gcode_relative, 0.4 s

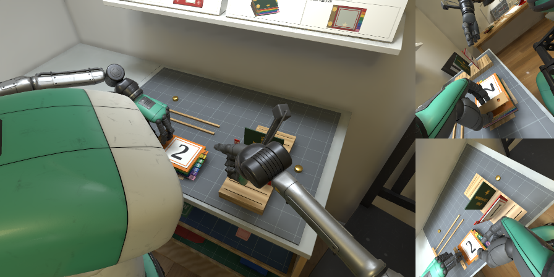R 408 113 180, -17 93 -32, 58 -17 -80, 4, tips 15 33 124, 16 61 125, 7 44 73, -10 40 65, -21 40 59. L 347 347 77, 5 -14 -99, -44 88 -14, 21, tips 15 -28 125, 24 -64 126, 6 -65 126, -10 -41 60, -22 -40 54. Base. Camera 142 -237 667, 38 59 -71, 81 -59 -6

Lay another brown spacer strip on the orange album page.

T1 G91 G1 X24.6 Y-23.2 Z19.7 A-5.4 B-11.4 C11.4 S4.4
T1 M100 (little) -0.4 -1.1 0.5
T2 G91 G1 X-0.1 Y-0.9 Z-1.7 A0.0 B0.0 C0.0 S5.5
